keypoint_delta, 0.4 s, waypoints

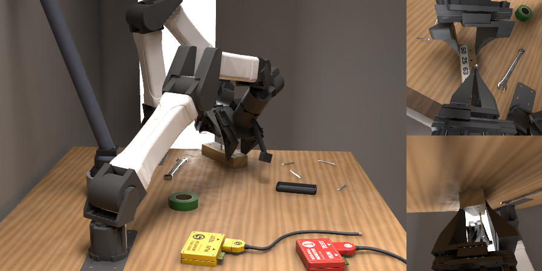R 85 429 1420, -35 77 54, -84 -1 -54, 44. L 46 385 1475, 20 69 -69, -96 0 -29, 3. Camera 458, 0 26 97, 100 0 0

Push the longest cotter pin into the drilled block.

R500501500489499494506498504 L500507499504502503496502501
